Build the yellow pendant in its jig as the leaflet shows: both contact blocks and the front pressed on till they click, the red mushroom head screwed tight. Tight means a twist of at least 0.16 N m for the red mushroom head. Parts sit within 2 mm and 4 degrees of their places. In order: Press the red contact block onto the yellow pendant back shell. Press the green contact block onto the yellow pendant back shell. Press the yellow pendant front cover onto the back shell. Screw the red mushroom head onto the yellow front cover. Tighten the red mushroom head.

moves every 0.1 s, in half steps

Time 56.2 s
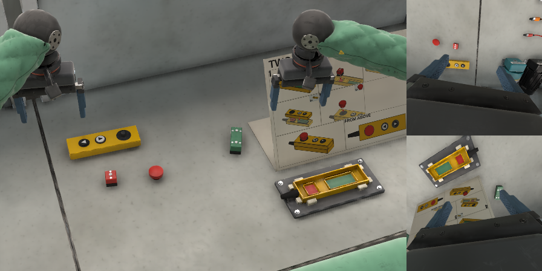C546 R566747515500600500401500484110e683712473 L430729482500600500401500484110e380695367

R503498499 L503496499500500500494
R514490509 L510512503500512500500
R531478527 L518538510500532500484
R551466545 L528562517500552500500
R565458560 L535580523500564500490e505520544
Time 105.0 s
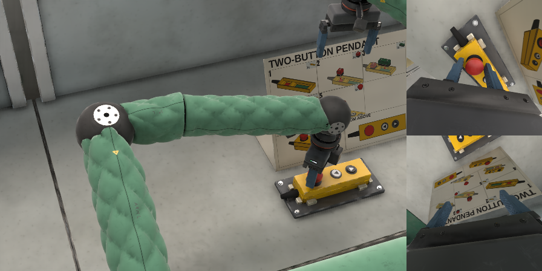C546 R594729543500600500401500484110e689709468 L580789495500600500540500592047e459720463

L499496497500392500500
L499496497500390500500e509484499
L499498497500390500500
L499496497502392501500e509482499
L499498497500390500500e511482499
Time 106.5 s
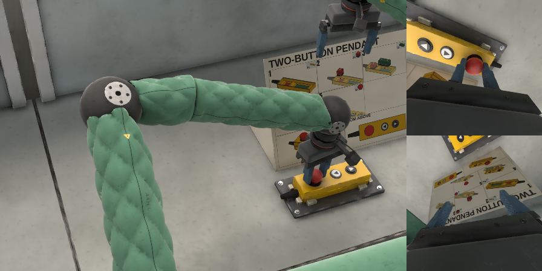C546 R594729543500600500401500484110e689709468 L580789495500600500412500452036e464699458

L499500497500544500490e501524509
L499500497500582500490
L499500497500598500500e495546515
L499500497500604500500
L499500497500604500500e496544513
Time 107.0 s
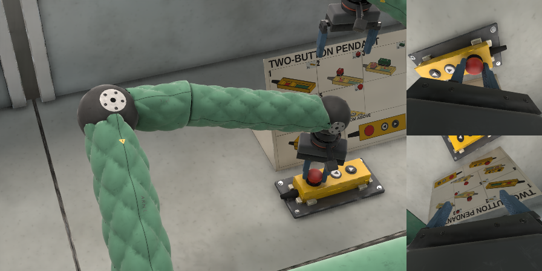C546 R594729544500600500401500484110e689709468 L580789495500600500402500519036e462706460

L499500497500604500500
L499500497500604500500e498542512
L499500497500602500500
L499500497500602500500e501538511
L499500497500604500500
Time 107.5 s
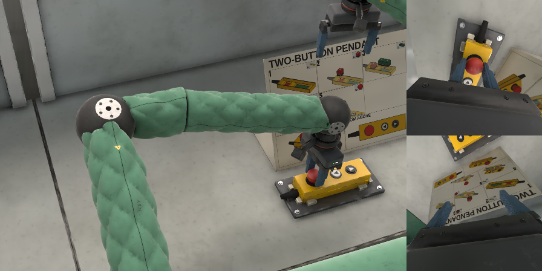C546 R594729543500600500401500484110e689709468 L580789495500600500468500595036e460713462

L499500497500602500500e503534509
L499500497500604500500
L499500497500602500500e501536509
L499500497500602500500
L499500497500602500500e504530508
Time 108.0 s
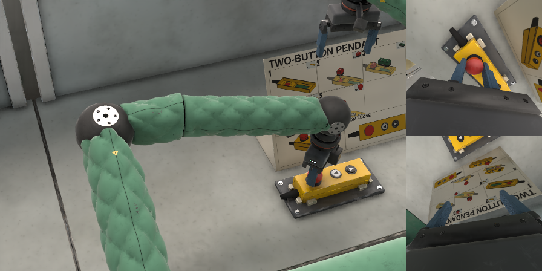C546 R594729543500600500401500484110e689709468 L580789495500600500558500581036e458720463

L499500497500604500500
L499500497500604500500e502532507
L499500497500604500500
L499500497500604500500e505526506
L499500497500602500500
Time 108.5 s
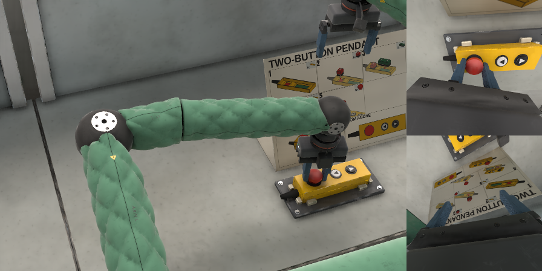C546 R594729544500600500401500484110e689709468 L580789495500600500600500498036e458725464

L499500497500600500500e506526506
L499500497500604500500
L499500497500604500500e505526506
L499500497500596500500
L499500497500562500500
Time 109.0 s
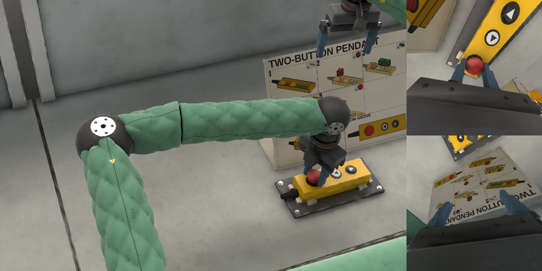C546 R594729544500600500401500484110e689709468 L580789495500600500560500420036e457730464

L499500497500526500511
hold
hold
hold
L498496499500500500500
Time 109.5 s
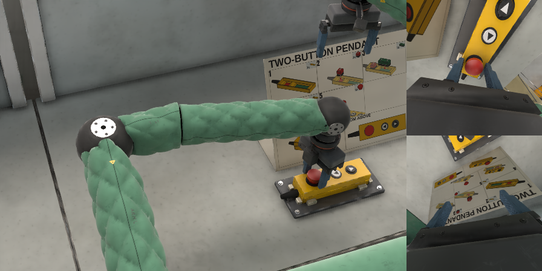C546 R594729544500600500401500484110e689709468 L580790495500600500555500417047e457731465

hold
L499496497
hold
hold
L499496497500454500500e504500501
L499496497500408500500
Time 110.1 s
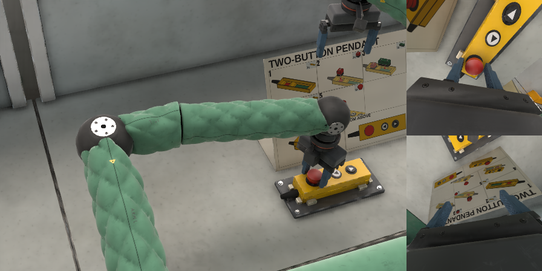C546 R594729544500600500401500484110e689709468 L580789495500600500573500432047e458730465

L499496497500390500500e508488500
L499498497500390500500
L499496497500386500500e506488500
L499498497500388500500
L498496499502390501500e508488500
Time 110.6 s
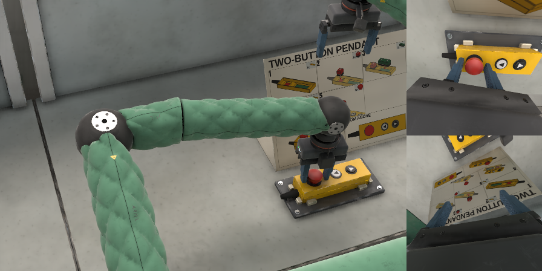C546 R594729543500600500401500484110e689709468 L580790495500600500596500528047e458725464

L498496499500388500500
L499496497500388500500e506488500
L499498497500388500500
L499496497500388500500e511482499
L499496497500388500500
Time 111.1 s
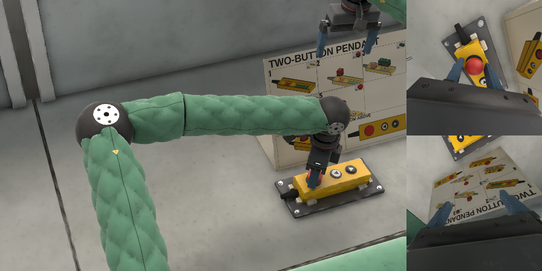C546 R594729544500600500401500484110e689709468 L580789495500600500524500597047e459719463

L499496497500390500500e511484499
L499498497500388500500
L499496497500390500500e511484499
L499498497500390500500
L499496497500386500500e513478498
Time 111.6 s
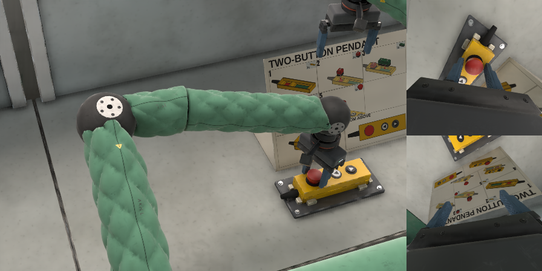C546 R594729543500600500401500484110e689709468 L580790495500600500428500570047e460712462

L499496497500388500500
L499496497500390500500e511480497
L499498497500388500500
L499498497500390500500e516476497
L499496497500394500460
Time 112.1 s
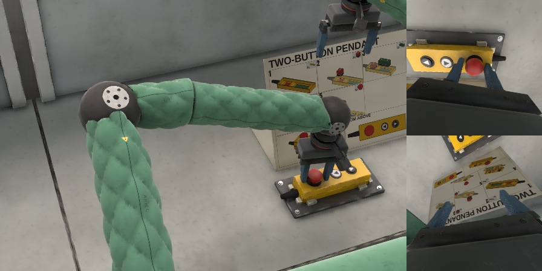C546 R594729544500600500401500484110e689709468 L580790495500600499403500474047e463703459

L499494497502430501460
L498496499502470501460
L498498499501490498463
L497498497501504498500
L497498497500542500500
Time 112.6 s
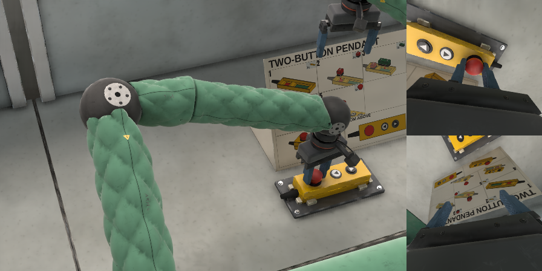C546 R594729543500600500401500484110e689709468 L580789495500600500410500457036e463700459

L499498497500582500500e498540514
L499498497500600500500
L499500497500604500500e496544513
L499500497500604500500
L499500497500602500500e496540511
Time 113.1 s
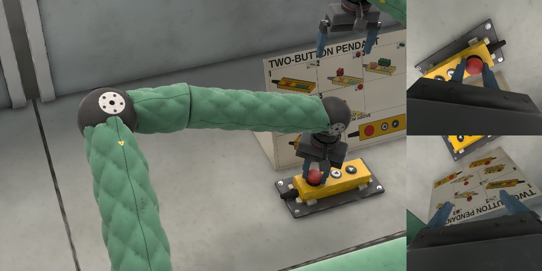C546 R594729543500600500401500484110e689709468 L580790495500600500411500545036e461708461

L499500497498604499500
L499500497498604499500e496542511
L499500497500602500500
L499500497500604500500e503534509
L499500497498604499500
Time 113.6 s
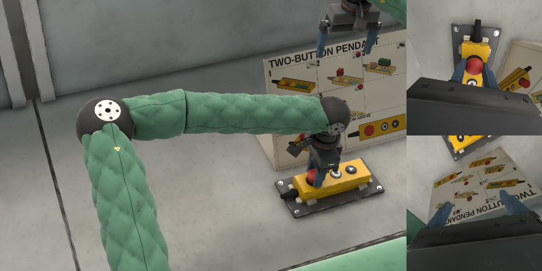C546 R594729543500600500401500484110e689709468 L580790495500600500487500599036e459715462

L499500497498602499500e501536509
L499500497500604500500
L499500497500602500500e500536508
L499500497500604500500
L499500497500602500500e502530507
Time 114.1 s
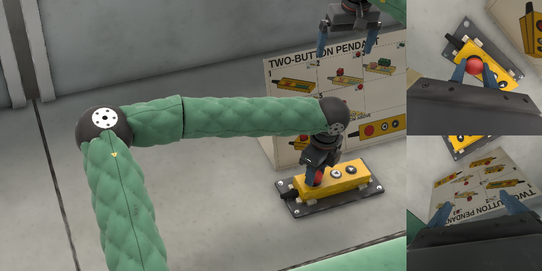C546 R594729543500600500401500484110e689709468 L580790495500600501574499567036e458722463

L499500497498600499500
L499500497499602502500e506524506
L499500497500602500500
L499500497500604500500e505526506
L499500497499604502500
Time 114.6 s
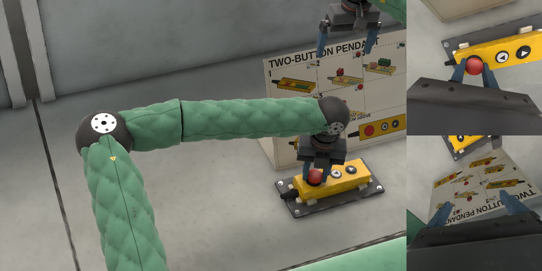C546 R594729544500600500401500484110e689709468 L580790495500600500598500479036e458727464

L499500497500602500500e505528506
L499500497500604500500
L497500497502596501500e507518504
L497500497500564500500
L497500497500526500511
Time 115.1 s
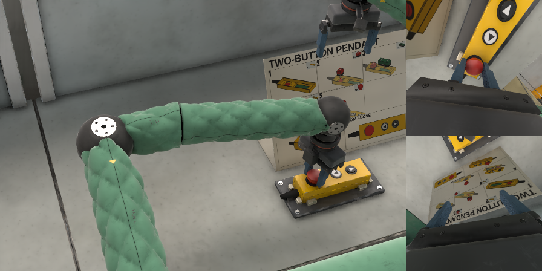C546 R594729544500600500401500484110e689709468 L580790495500600500556500417036e458730465

hold
L499498497
L499496497500500500500
hold
hold
hold
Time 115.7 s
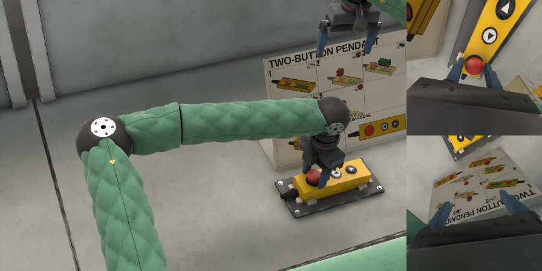C546 R594729543500600500401500484110e689709468 L580790495500600500555500417047e457730465

L499496497500456500500
L499496497502414501500e504498501
L499496497502398501500e508488500
L499496497500396500500
L498496499500394500500e504496501
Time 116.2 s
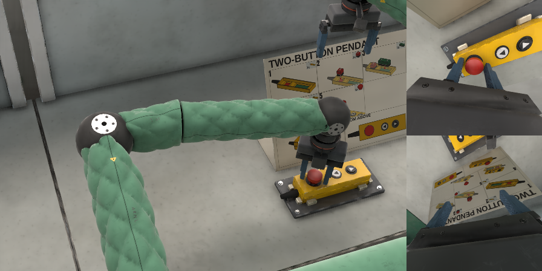C546 R594729543500600500401500484110e689709468 L580790494500600500598500482047e458727464

L498496499500396500500e508490500
L499498497500396500500
L499498497500394500500e508490500
L499494497500394500500
L499496497500398500500
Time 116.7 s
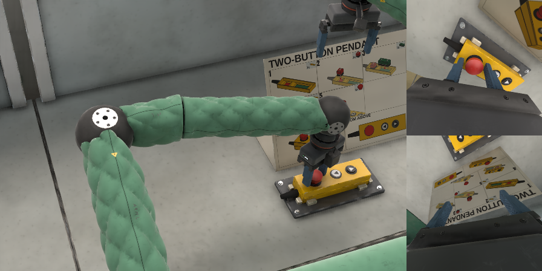C546 R594729544500600500401500484110e689709468 L580789495500600500577500564047e458722463

L499500497500394500500e508492500
L498498499502396501500
L499494497502394501500e511482499
L499496496500394500500
L499496497500396500500e506488500
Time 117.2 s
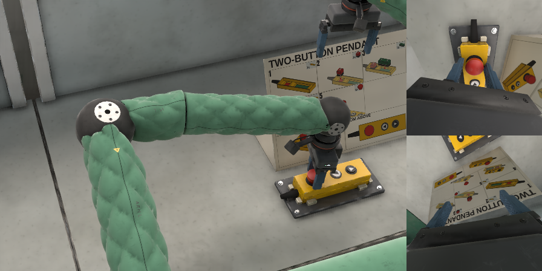C546 R594729543500600500401500484110e689709468 L580790494500600500480500598047e459717462

L498498499500396500500e511484499
L499496497500394500500
L499498497500394500500e511484499
L499496497500396500500
L499496497500396500500e511480497
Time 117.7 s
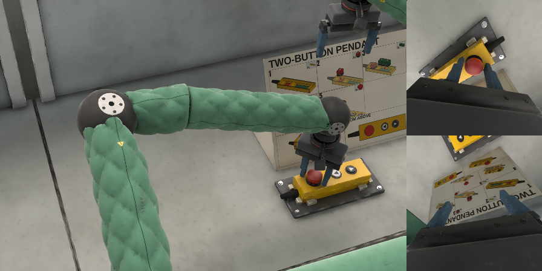C546 R594729543500600500401500484110e689709468 L580790495500600500408500539047e461709461

L499496497501396498500
L501496498503394499500e514478496
L499498497500394500500
L499496497500396500500e518476497
L498496499500396500500
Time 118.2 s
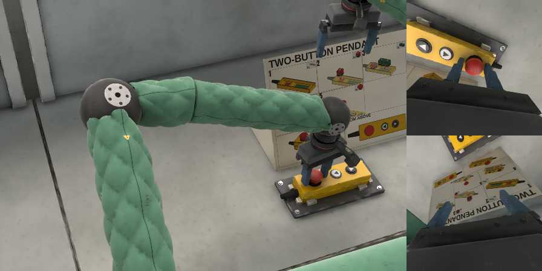C546 R594729544500600500401500484110e689709468 L580790495500600500412500452047e463701459

L499496497500404500460e518476495
L499498497500432500460
L499496497500468500460
L499496497500490500490
L499496497501506498490
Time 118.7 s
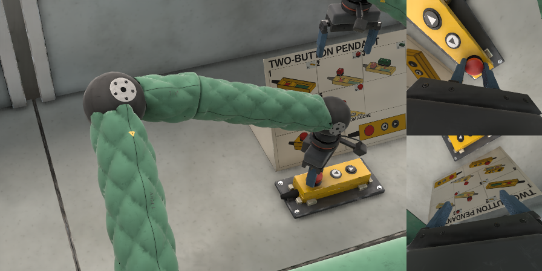C546 R594729544500600500401500484110e689709468 L580790495500600500446499416036e466695457

L499496497501546498490
L499496497500586500500e491544516
L499498497500602500500
L499498497501606498500e491546514
L499498497501606498500
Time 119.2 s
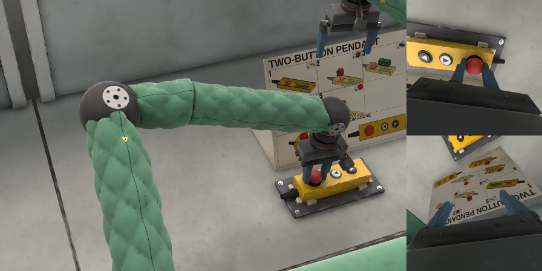C546 R594729543500600500401500484110e689709468 L580790495500600500402500482036e463703459

L499498497500606500500e493546515
L498498499500608500500
L499498497501608498500e495542511
L499498497501610498500
L499498497500610500500e499538510
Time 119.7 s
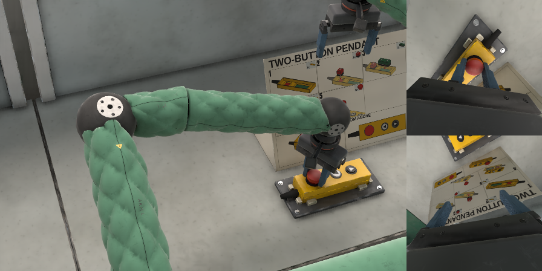C546 R594729543500600500401500484110e689709468 L580790495500600500433499574036e460712461

L499498497498608499500
L499498497498606499500e499538510
L499498497500606500500
L499498497500608500500e500534508
L499498497500610500500
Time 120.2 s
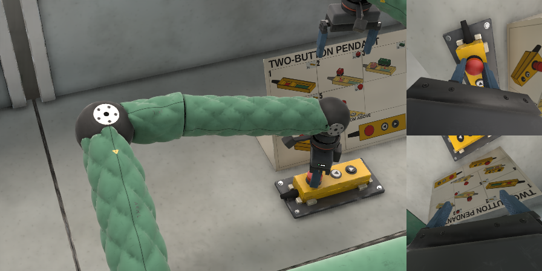C546 R594729544500600500401500484110e689709468 L580790495500600500526500597036e459719463

L499498497500610500500e504532508
L499498497500610500500
L499498497499606502500e502530507
L499498497499606502500
L499498497499604502500e505524506
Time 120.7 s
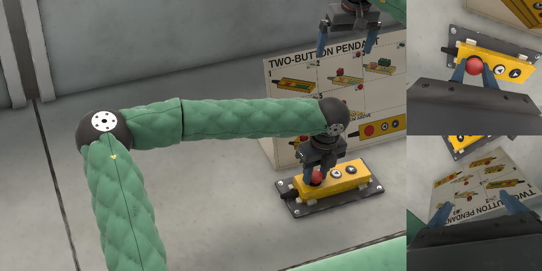C546 R594729543500600500401500484110e689709468 L580790495500600500592500539036e458725464

L497498497499584502500
L497498497499564502500
L499498497499558502500e507514504
L499498497499554502500
L499498497500554500500
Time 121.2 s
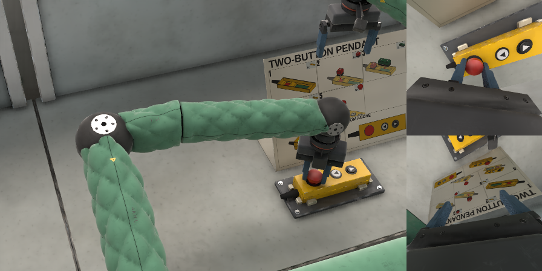C546 R594729543500600500401500484110e689709468 L580790495500600500596500471036e458728464

L499498497500550500500
L499498497499532502500
hold
hold
hold
hold
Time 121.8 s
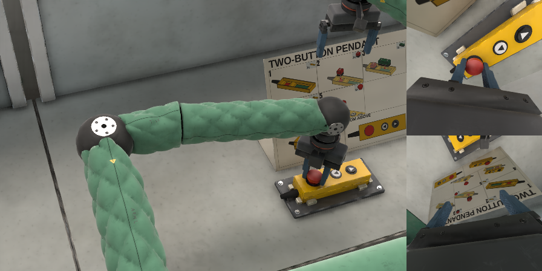C546 R594729543500600500401500484110e689709468 L580790495500600499589500454036e458729464

L499496497502518501500e506502502
L499496497502532501500
L499496497500524500500
L499496497500510500500
hold
hold
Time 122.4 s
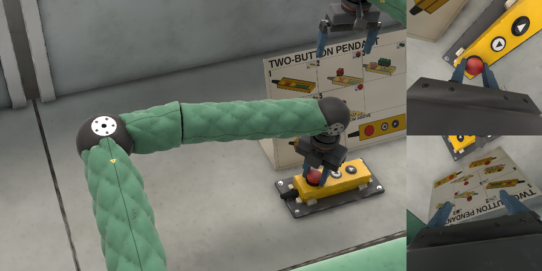C546 R594729543500600500401500484110e689709468 L580790495500600500582500442036e458729464

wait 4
L499496497500504500517
hold
hold
hold
L499496497
hold
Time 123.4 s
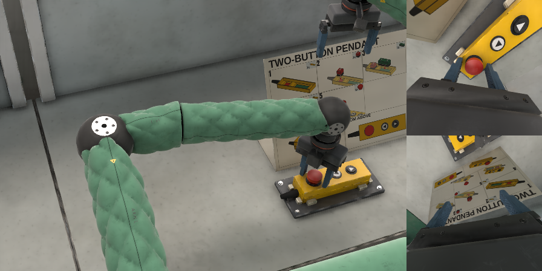C546 R594729543500600500401500484110e689709468 L580790495500600500581500441053e458729464

L499486497500500500503
L499470497
L499448497502500501506
L499428497e505470497
L499416497500500500506e506462495
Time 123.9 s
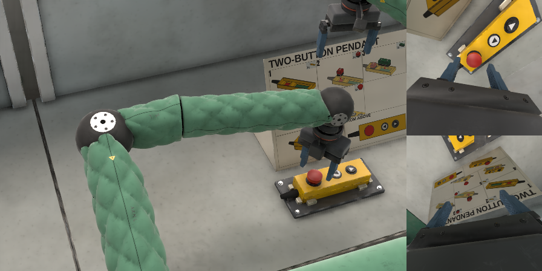C546 R594729544500600500401500484110e689709468 L580782494499600500581500441062e458724464

L499418497e506468495
L499430497e505480497
L498446499e507482498
L499466497
L499484497
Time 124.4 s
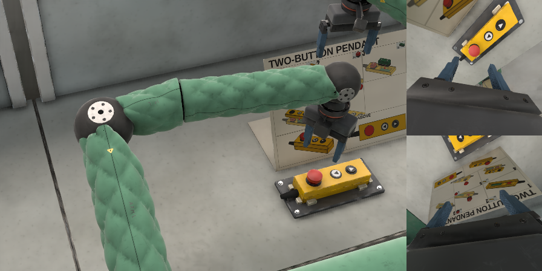C546 R594729543500600500401500484110e689709468 L580764494500600500581500441068e459715462

L499492497501500498503
hold
L499498497500500500500
L499498497
hold
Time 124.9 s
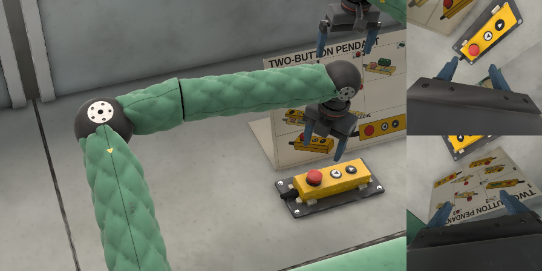C546 R594729543500600500401500484110e689709468 L580764494500600500581500441071e459715462

hold
hold
hold
hold
hold
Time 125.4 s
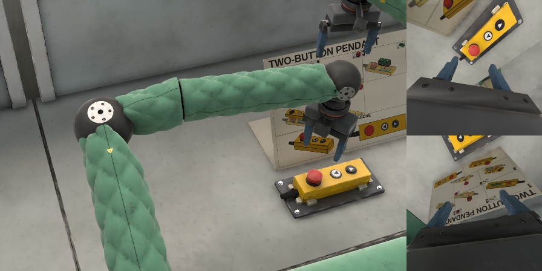C546 R594729543500600500401500484110e689709468 L580764494500600500581500441071e458715462

hold
hold
hold
hold
hold
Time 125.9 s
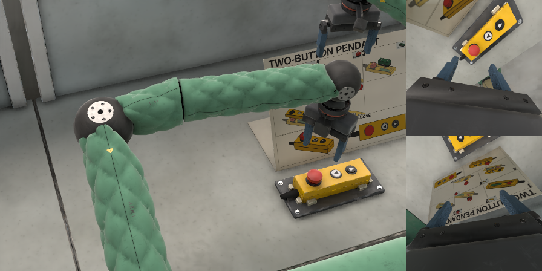C546 R594729543500600500401500484110e689709468 L580764494500600500581500441071e458715462

done
